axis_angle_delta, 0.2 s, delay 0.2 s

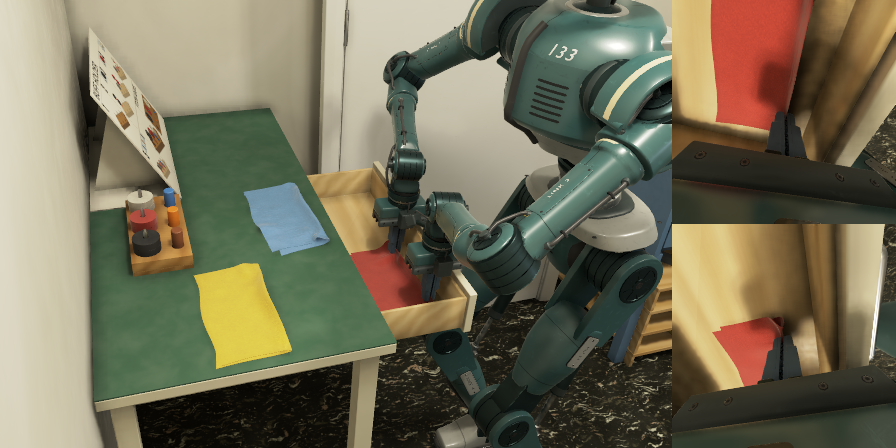R 264 -187 695, 5 0 -100, -100 1 -5, 2. L 259 -12 697, 4 -1 -100, -100 -1 -4, 2. Base. Camera 798 952 1583, -27 -79 -55, -95 30 4

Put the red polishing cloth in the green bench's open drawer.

right position: 0.0 0.0 0.0; rotation: 0.00 1.00 0.00 0.5; gripper: 1.6
left position: -0.1 0.0 0.0; rotation: 0.82 0.42 0.39 0.1; gripper: 1.6
base: 0.0 0.0 0.0
